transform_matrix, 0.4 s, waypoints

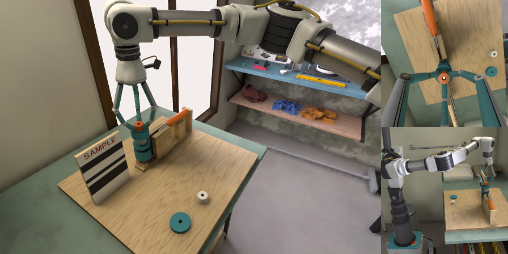R 692 -70 192, 1 0 -100, -75 66 0, 26, tips 0 -20 198, 16 9 199, -17 10 198. Base. Camera 246 249 554, 50 -65 -57, -79 -62 1
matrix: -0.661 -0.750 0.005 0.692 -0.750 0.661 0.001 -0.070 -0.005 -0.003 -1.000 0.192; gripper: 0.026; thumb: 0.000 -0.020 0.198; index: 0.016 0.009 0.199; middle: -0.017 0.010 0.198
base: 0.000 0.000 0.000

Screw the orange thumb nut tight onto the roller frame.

matrix: -0.982 0.189 0.003 0.694 0.189 0.982 0.003 -0.069 -0.003 0.004 -1.000 0.191; gripper: 0.011; thumb: 0.000 -0.010 0.195; index: 0.000 0.000 0.193; middle: -0.002 0.001 0.193
